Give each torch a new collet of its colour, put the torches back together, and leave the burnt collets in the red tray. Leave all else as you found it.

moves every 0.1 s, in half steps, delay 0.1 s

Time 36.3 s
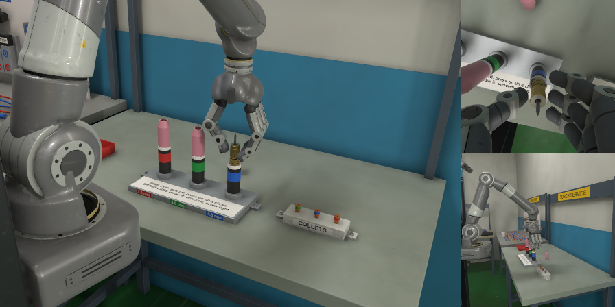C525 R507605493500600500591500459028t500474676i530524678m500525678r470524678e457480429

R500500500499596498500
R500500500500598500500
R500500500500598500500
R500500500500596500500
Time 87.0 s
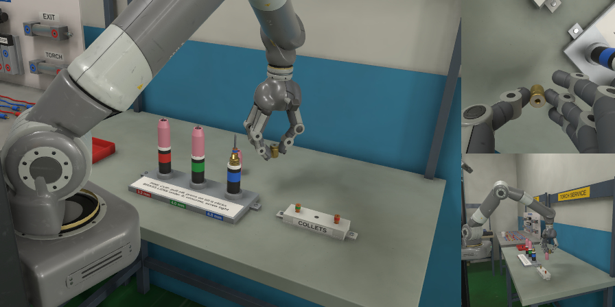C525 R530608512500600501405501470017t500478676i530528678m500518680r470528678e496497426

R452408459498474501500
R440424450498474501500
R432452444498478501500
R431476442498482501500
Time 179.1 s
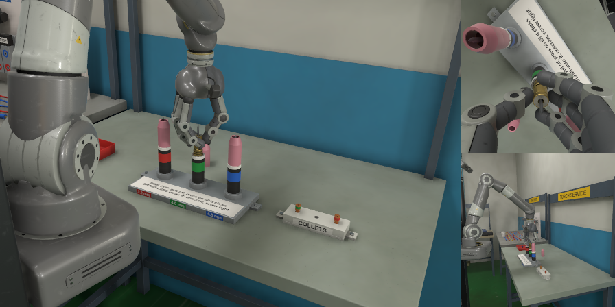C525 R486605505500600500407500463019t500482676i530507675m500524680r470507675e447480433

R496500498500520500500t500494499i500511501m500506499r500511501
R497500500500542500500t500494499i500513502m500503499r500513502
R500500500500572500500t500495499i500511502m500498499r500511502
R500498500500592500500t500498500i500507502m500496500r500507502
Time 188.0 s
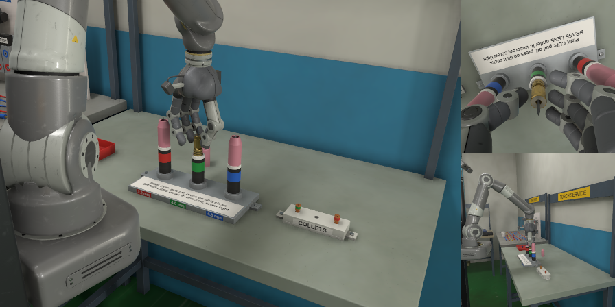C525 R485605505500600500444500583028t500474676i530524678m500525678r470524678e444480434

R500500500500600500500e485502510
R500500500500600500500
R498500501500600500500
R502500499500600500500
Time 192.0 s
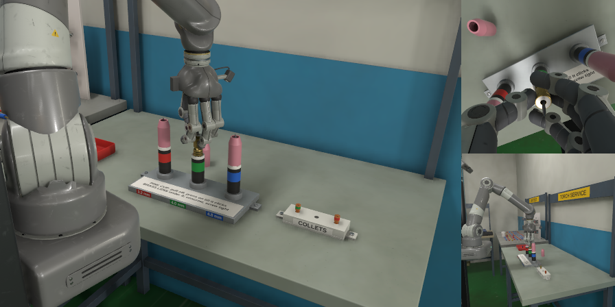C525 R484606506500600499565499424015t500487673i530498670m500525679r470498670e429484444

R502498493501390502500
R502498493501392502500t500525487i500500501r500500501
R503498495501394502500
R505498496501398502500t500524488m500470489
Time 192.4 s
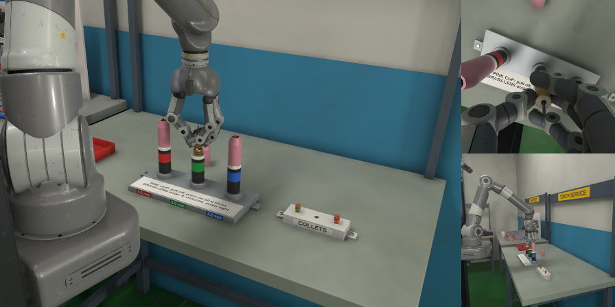C525 R483605505501600499600499507015t500487673i530498671m500525679r470498671e437481437

R505498496501398502500t500522490i500501501m500471490r500501501
R506498498501398502500t500520490i500502501m500473490r500502501e511498494
R504498499500398503500t500517492i500503502m500474491r500503502
R506500501498398501500t500515493i500504502m500478493r500504502
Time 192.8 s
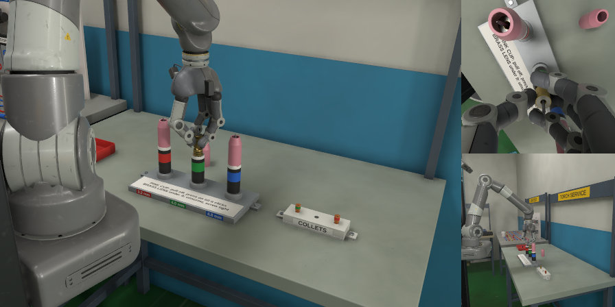C525 R484605503500600500567500575015t500487674i530499672m500525679r470499672e440480435

R506500501500400500500t500512495i500505502m500479494r500505502
R504498502500400500500t500511495m500479493
R504500502500398500500t500510495i500504501r500503501
R504500502498398501500t500511496i500501501m500478493r500501501
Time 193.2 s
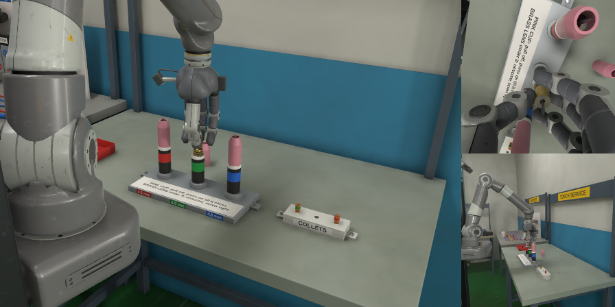C525 R485605503500600500496500600015t500486674i530504674m500524680r470504674e443480434

R503500500498400501500t500512495
R501500502500400500500t500514494i500498499m500477492r500498499
R501500502500400500500t500513494i500498499r500499499
R502500503500400500500t500512496i500499500m500478493
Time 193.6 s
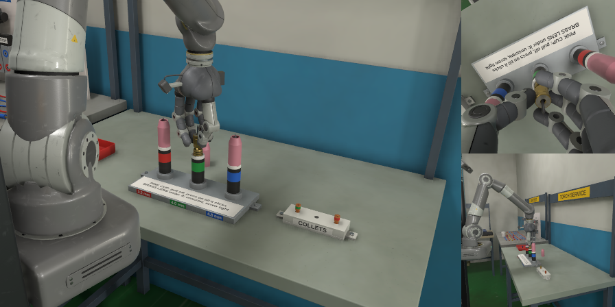C525 R486605504500600500434500575015t500485674i530504675m500524680r470504675e445480433

R501500504500400500500t500511496i500501501m500479493r500501501
R500500503500400500500e504500502
R500500503500400500500t500510496m500481494r500502501
R498498504500404500500t500508497i500502501m500483495r500502501
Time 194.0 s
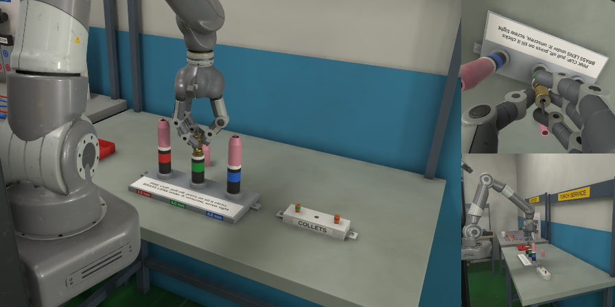C525 R486605505500600500400500508015t500485675i530504675m500524680r470504675e446480433

R498494501500438500500t500506498i500503501m500484495r500503501
R500490500500478500500t500505498i500503501
Rt500505498i500503501m500485495r500502501
Rm500484495
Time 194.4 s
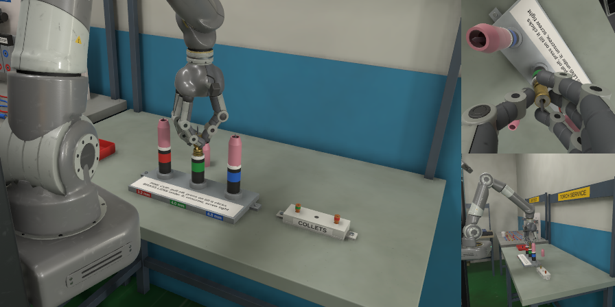C525 R486604505500600500408500462016t500484675i530507676m500524680r470507676e447480433

Ri500501500m500483494
Rt500507497
R499498498t500508497i500499500r500499500
R499482498t500510496m500483494r500499499
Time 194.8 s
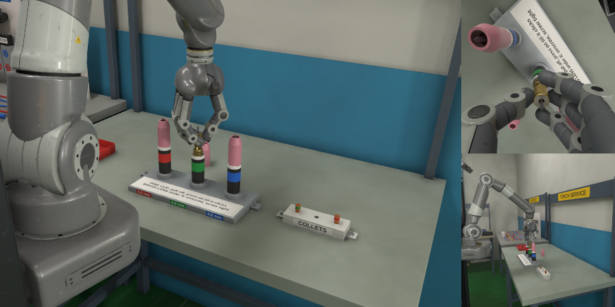C525 R486604505500600500407500462016t500483675i530508676m500523680r470508676e447480432

R500462500i500498499r500498499
R500440500
R503426500
R512428508
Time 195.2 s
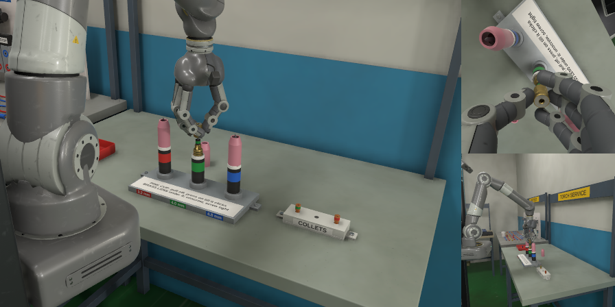C525 R486594505500600500407501462016t500484675i530506675m500523680r470506675e446478426

R523442520498500501500t500511496m500482494
R544470536
R561498551500502503500
R566536555500502503500t500510496
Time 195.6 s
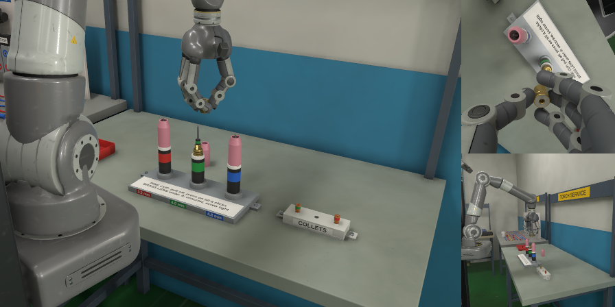C525 R491583509500600500407500462016t500484675i530506675m500523680r470506675e447479429

R563566550e532538585
R552588543500502500500t500509497
R543600538500502500500
R542604533501502502500t500508497r500501500
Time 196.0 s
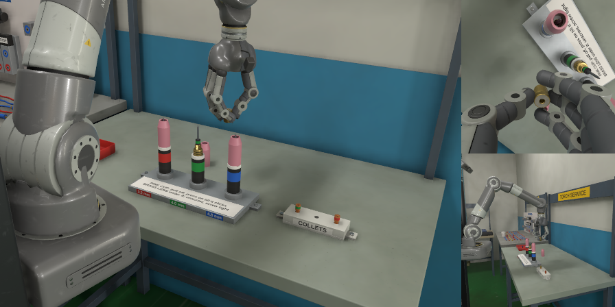C525 R506599521498600498407497464016t500484675i530506675m500523680r470506675e457489451

R540604532501502502500i500501500e553550557
R535602528t500508497i500501501m500483494e557550546
R530596525503502500500e555550538
R517582515e540540527
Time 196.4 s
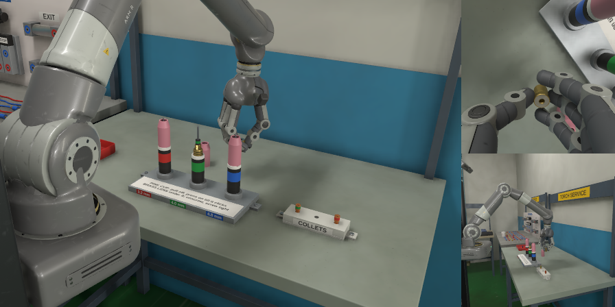C525 R514621528496600498406496465016t500484675i530507676m500523680r470507675e469501463

R507566505502500499500
R501546502
R500530500
R499516498t500507498e512504498
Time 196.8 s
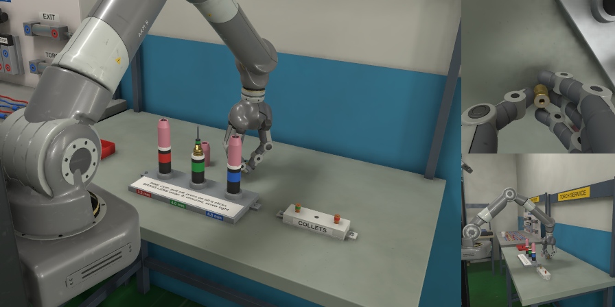C525 R516634530496600498406496465016t500484675i530507676m500523680r470507675e473506467

Rr500501501
hold
Rm500485495
R500502500t500505498m500488496
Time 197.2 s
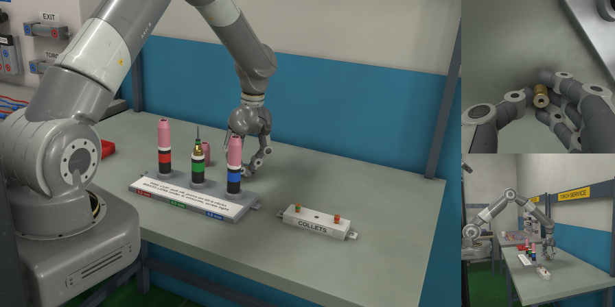C525 R516636530497600498406496465016t500483676i530507676m500522680r470508676e474506466

Rt500502499m500495499
R500500500500502500500t500499500i500501500m500501500
Rt500498500i500502500m500502500r500502500
Rt500497500i500504500m500503499r500504500
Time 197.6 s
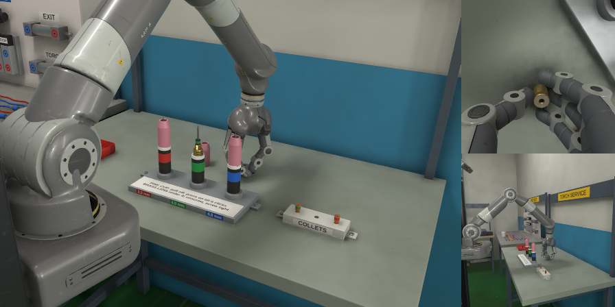C525 R516636530497600498406496466019t500482676i530508676m500524681r470508676e474506466

R496500498t500496500i500505500m500503499r500505500
R493496498t500491500i500513501m500506499r500513501
R493478498t500493500i500513501m500502499r500513501
R496458498i500510501m500498499r500510501
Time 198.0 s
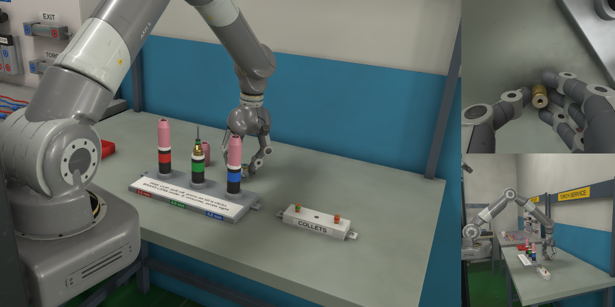C525 R515635529497600498406496466029t500476676i530517677m500529679r470517677e473505465

R492432493i500505501r500505501
R484412487
R473398478
R464394470500500497500i500501500r500501500
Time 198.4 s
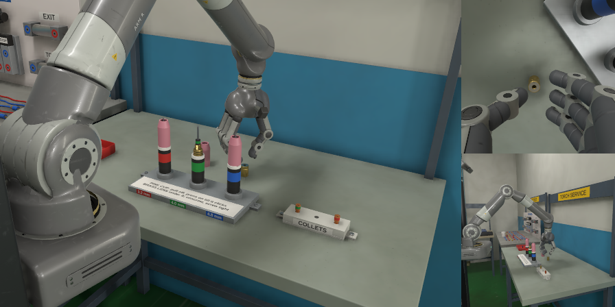C525 R512618527497600499406497466030t500473676i530524678m500526679r470524678e467495456

R459392464m500499499
R456394461
R447408455499500498500
R436428449
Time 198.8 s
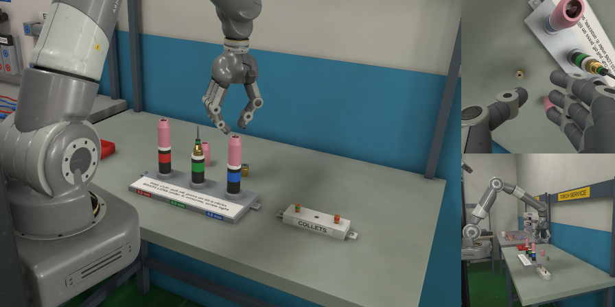C525 R503595519499600500406499466029t500473676i530525678m500525678r470525678e456484439

R428458442499498498500
R430492441
R447524455
R469546474
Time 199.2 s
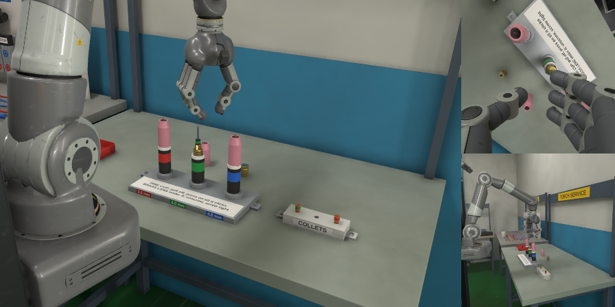C525 R488589507500600500406501465029t500473676i530525678m500525678r470525678e448478426

R487560490
R496560498
R499554498
R499544498
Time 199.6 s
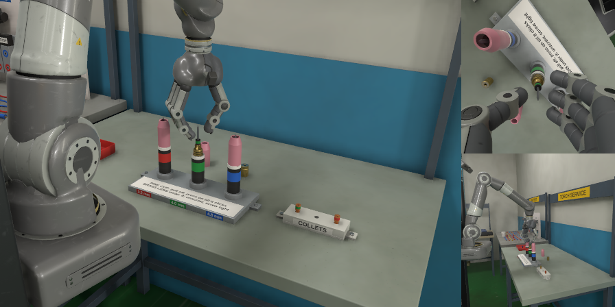C525 R485601505500600499406500465029t500473676i530525678m500525678r470525678e450479430

R500526500
R500508500
hold
hold
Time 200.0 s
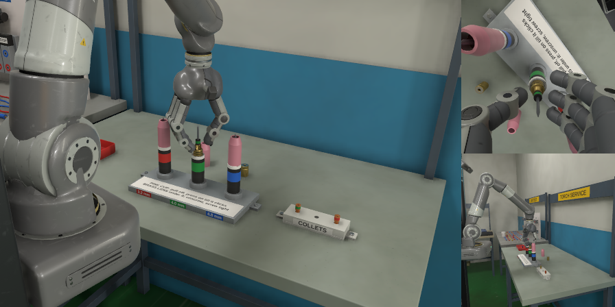C525 R485606505500600499406500465029t500473676i530525678m500525678r470525678e451480432

Rt500504500m500498500
Rt500504501m500498501
Rm500498501
Rt500504500m500498500
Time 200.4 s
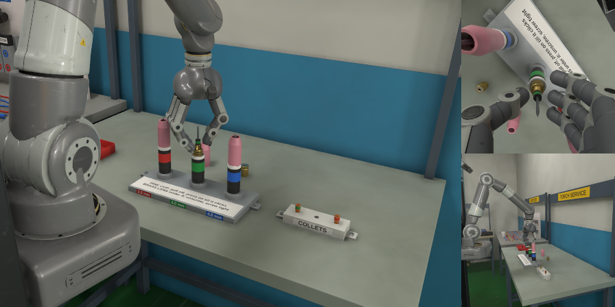C525 R485606505500600500406500465023t500477677i530525678m500523678r470525678e451480432

Rt500505499m500498500
Rt500506499m500498500
Rm500498500
Rm500498500
Rt500502500m500497500
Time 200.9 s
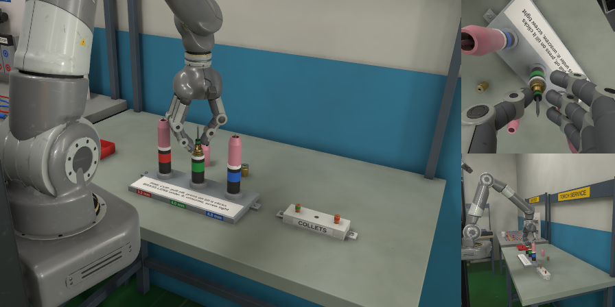C525 R485606505500600500406500465015t500482676i530525678m500521678r470525678e451480432

Rt500503500
Rt500504500m500497500
Rt500505499m500497500
Rm500497500
Rm500496499
Rt500503498m500496499
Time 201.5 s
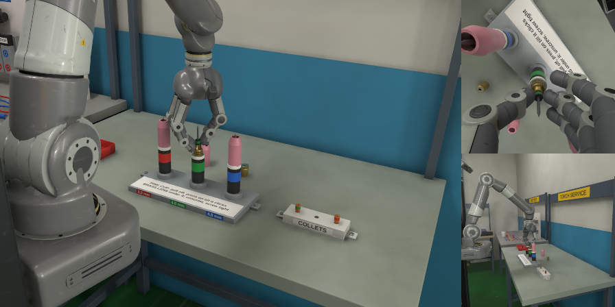C525 R485606505500600500406500465009t500484676i530525678m500516678r470525678e451480432

Rm500496499
Rt500501498
R500490500m500496499
R500478500
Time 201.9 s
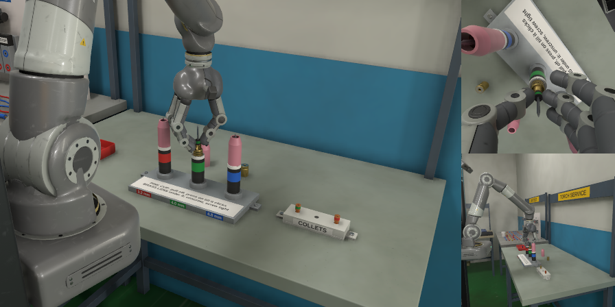C525 R485606505500600499406500465009t500483676i530525678m500515678r470525678e451480431

R500466500m500496499
R502456499t500502500
R501442502
R500432500
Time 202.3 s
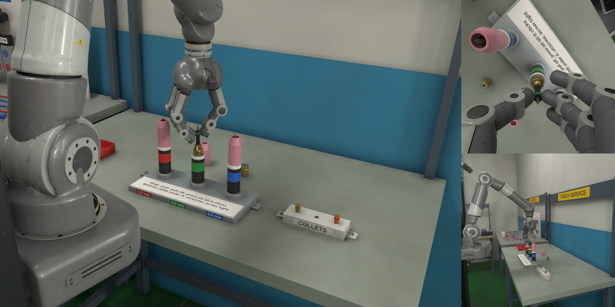C525 R485597505500600500406500465009t500482676i530525678m500514678r470525678e449478426

R500436500500500500500
R500450500
R502472499
hold
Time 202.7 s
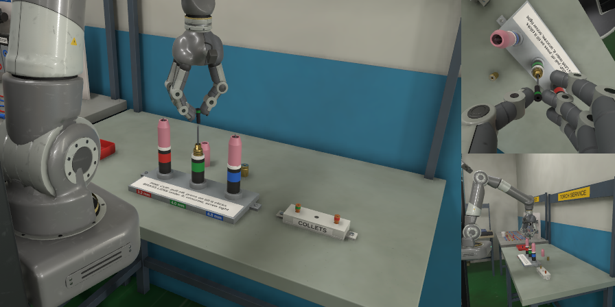C525 R485585505500600500406500465009t500483676i530525678m500515678r470525678e447477422

R501500502
hold
hold
hold
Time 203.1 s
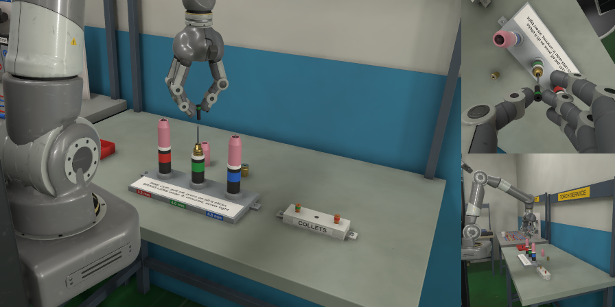C525 R485584505500600500406500465009t500483676i530525678m500515678r470525678e447477422

R482496509500498500500
R461490521500494500500
R437488537500488500500
R421488545500484500500
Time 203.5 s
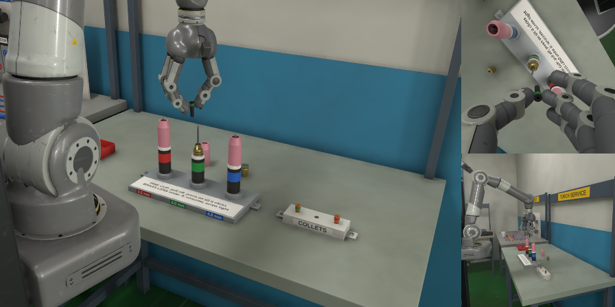C525 R479583508500600500407500462009t500483676i530525678m500514678r470525678e446477422

R424490545500484500500
R433494538500484500500
R445498531501486502500
R448504528501486502500
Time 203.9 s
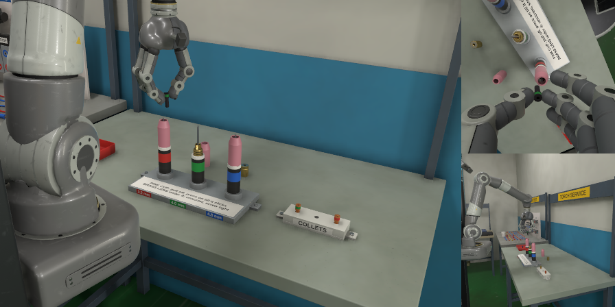C525 R463581517500600500413500451009t500483676i530525678m500515678r470525678e445478426

R436514538500480500500e488508530
R418526547500476500500
R409544552501472502500
R411556552501468502500
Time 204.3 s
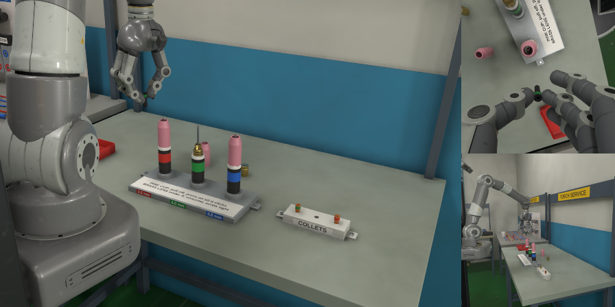C525 R445587528500600499423500436009t500483676i530525678m500515678r470525678e442481437

R413562551501468502500
R410566551503470500500
R410566551503472500500
R412564550501472502500
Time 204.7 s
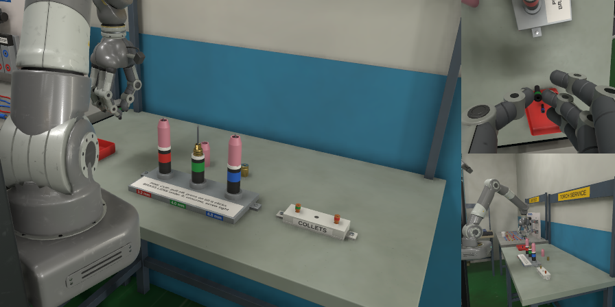C525 R425601539500600499440500420009t500483676i530525678m500514678r470525678e439488452

R416562549501476502500
R424558545503480500500e468542559
R442544533503486500500
R462528523503492500500
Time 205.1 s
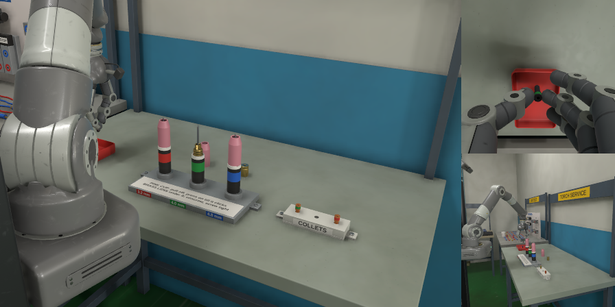C525 R408614549500600499453499412009t500483676i530525678m500515678r470525678e433497466

R483512511
hold
R502500499
hold
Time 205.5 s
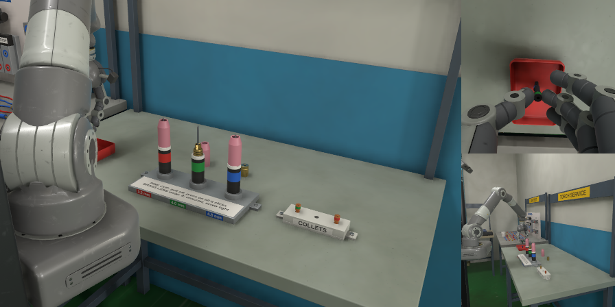C525 R406615550500600500455500411009t500483676i530525678m500515678r470525678e432499467

hold
hold
R483504508498500501500
R467512519496500501500
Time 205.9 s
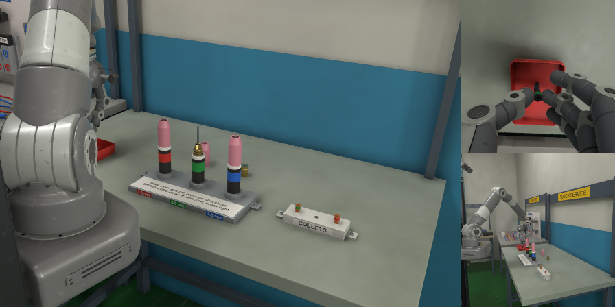C525 R405616551499600500454500411009t500483676i530525678m500515678r470525678e432500468

R457528526496500501500
R459542525496500501500
R473550514
R489554506
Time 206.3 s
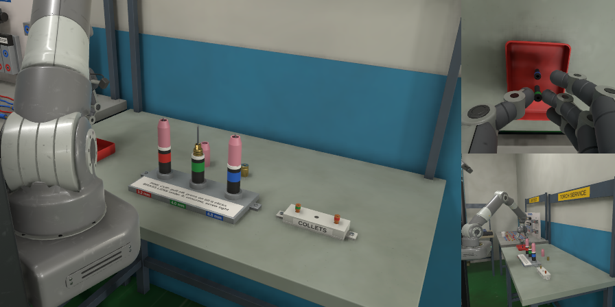C525 R397624555499600496455496411009t500483676i530525678m500514678r470525678e428508476

R498544501501500502500
R500530500
R502514499
hold
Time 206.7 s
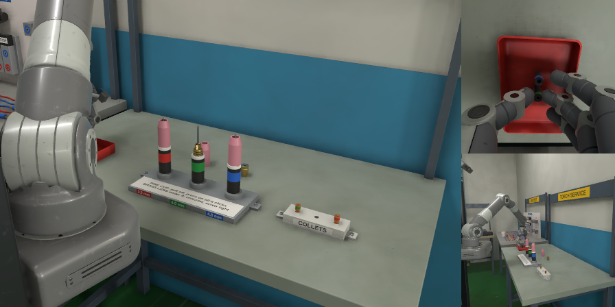C525 R396631556499600497455496411009t500483676i530525678m500514678r470525678e428511479

hold
R500500500
Rt500501500
Rt500501500m500499500
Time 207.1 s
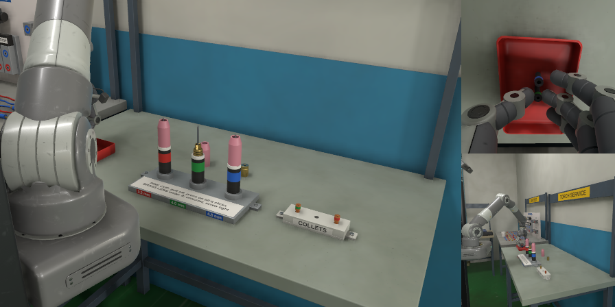C525 R397631556499600497455496411009t500483676i530525678m500514678r470525678e428511479

R500500500500502500500t500499500i500501500m500501500r500501500
Rt500498500i500503500m500502500r500503500
Rt500496500i500504500m500504500r500504500
R502500499500502500500i500502500r500502500
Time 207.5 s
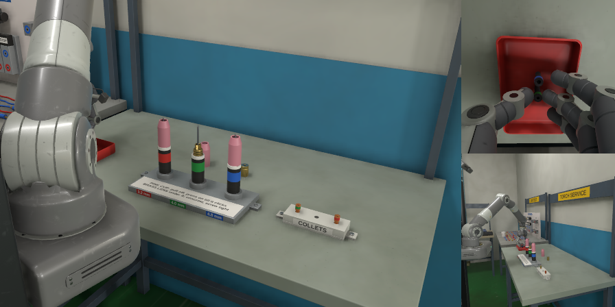C525 R396631556499600497454496411013t500480676i530527678m500517678r470527678e428511479

R502496499t500494500i500499500m500507500r500499500
R500478500i500496500r500496500
R503458498i500495500r500495500
R521438488500506500500
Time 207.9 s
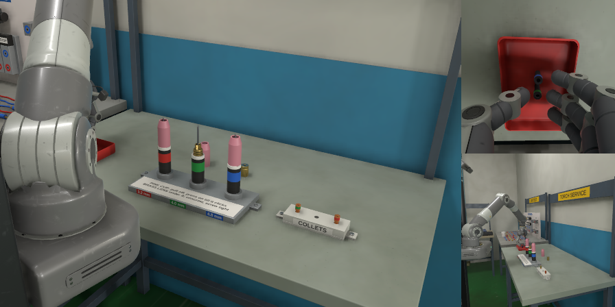C525 R397627555499600497453497412024t500475676i530525678m500523678r470525678e428509477

R541428478500516500500
R567428465500528500500
R584434454500536500500e526440436
R591436451497544500500e524444430
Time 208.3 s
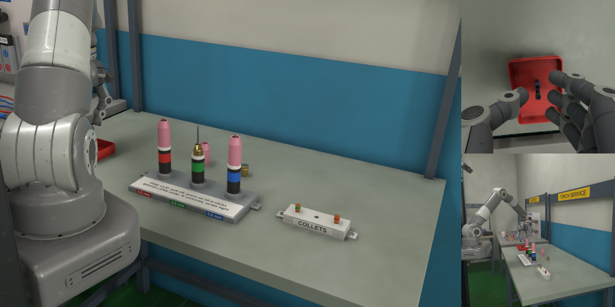C525 R410612548498600498437497423026t500475676i530523678m500523679r470523678e434497465

R593436449497548500500e522450431
R593438449499552498500
R593438449499556498500
R593438449499560498500
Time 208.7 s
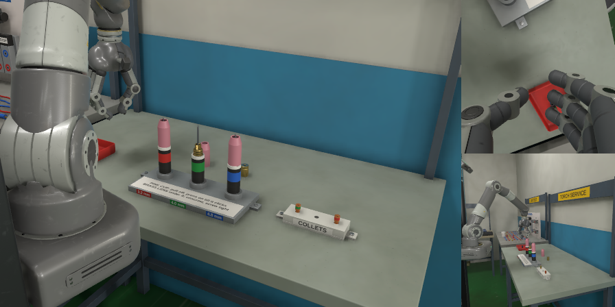C525 R428599538497600499415497448026t500475676i530523678m500523679r470523678e437488453

R595442450499562498500
R597452446497564500500
R602466445497566500500
R605482445499568498500
